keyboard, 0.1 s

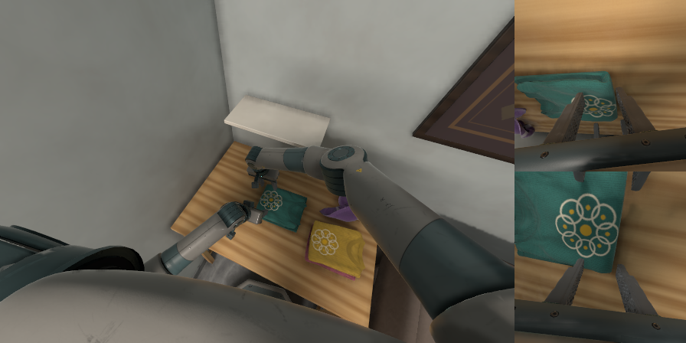R 57 815 497, 22 97 12, -90 16 42, 57. L 7 814 370, 35 82 45, -90 16 41, 56. Base. Head 14 54. Camera 868, 0 81 58, 100 0 0

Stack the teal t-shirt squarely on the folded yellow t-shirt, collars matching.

R> w1
